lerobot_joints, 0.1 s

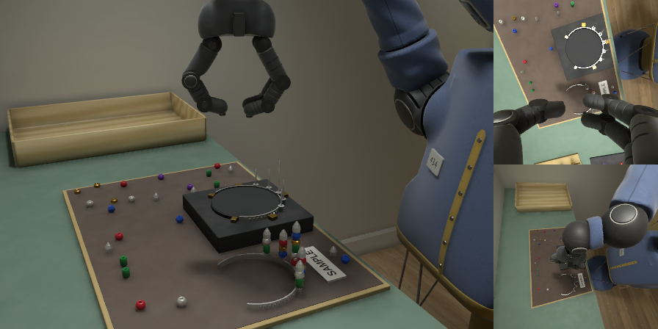R joints 155 7 -121 100 -56 59 11, 612 99 1039, 0 1 -100, -99 13 0, 23, tips 0 -27 159, 15 19 160, -15 19 160. Torso joints 335. Base. Camera 767 856 1262, -20 -91 -37, -98 22 0
{"j1.pos": 154.6, "j2.pos": 7.2, "j3.pos": -120.7, "j4.pos": 100.3, "j5.pos": -56.3, "j6.pos": 59.3, "j7.pos": 11.3, "grip.pos": 15, "thumb_x.pos": 0.0, "thumb_y.pos": -26.6, "thumb_z.pos": 158.5, "index_x.pos": 15.2, "index_y.pos": 19.0, "index_z.pos": 159.9, "middle_x.pos": -15.2, "middle_y.pos": 19.0, "middle_z.pos": 159.9, "t1.pos": 335.3, "forward.pos": 0.0, "left.pos": 0.0, "turn_left.pos": 0.0}

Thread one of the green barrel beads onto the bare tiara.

{"j1.pos": 154.0, "j2.pos": 9.0, "j3.pos": -120.2, "j4.pos": 103.0, "j5.pos": -56.2, "j6.pos": 57.6, "j7.pos": 2.7, "grip.pos": 12, "thumb_x.pos": 0.0, "thumb_y.pos": -22.0, "thumb_z.pos": 158.5, "index_x.pos": 15.2, "index_y.pos": 19.4, "index_z.pos": 160.0, "middle_x.pos": -15.2, "middle_y.pos": 19.5, "middle_z.pos": 160.0, "t1.pos": 335.9, "forward.pos": -0.1, "left.pos": -0.2, "turn_left.pos": 0.0}
